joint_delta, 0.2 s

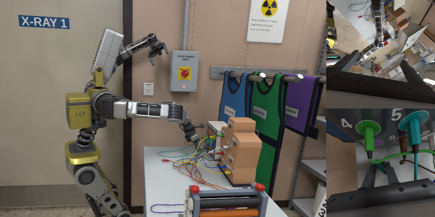R joints 88 29 -113 76 -117 56 -102, 614 -199 840, 47 -13 -87, -27 -96 0, 27. L joints 143 20 -118 48 0 94 -111, 438 46 1391, -10 -78 -62, 51 -58 64, 110. Torso joints 399. Base. Camera -197 -1172 1385, 47 85 -23, 88 -48 4

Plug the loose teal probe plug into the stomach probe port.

R495499500493506494489473 B500500500
